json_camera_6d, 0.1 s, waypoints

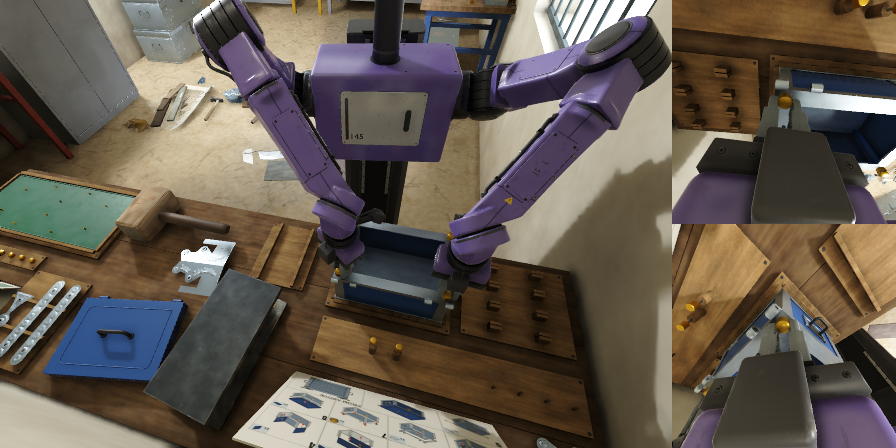R 14 99 723, 5 62 79, -63 -59 50, 18. L 241 141 677, 5 62 78, -94 -24 25, 18. Base. Camera 765, -4 -62 -78
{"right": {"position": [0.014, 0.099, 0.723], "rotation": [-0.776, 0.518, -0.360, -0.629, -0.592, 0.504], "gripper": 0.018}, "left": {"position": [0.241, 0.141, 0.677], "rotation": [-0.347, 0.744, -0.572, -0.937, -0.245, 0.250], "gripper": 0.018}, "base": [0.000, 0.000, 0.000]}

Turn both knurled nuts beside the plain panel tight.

{"right": {"position": [0.017, 0.103, 0.720], "rotation": [-0.970, 0.212, -0.122, -0.242, -0.754, 0.611], "gripper": 0.000}, "left": {"position": [0.246, 0.142, 0.675], "rotation": [-0.710, 0.570, -0.414, -0.703, -0.536, 0.468], "gripper": 0.000}, "base": [0.000, 0.000, 0.000]}
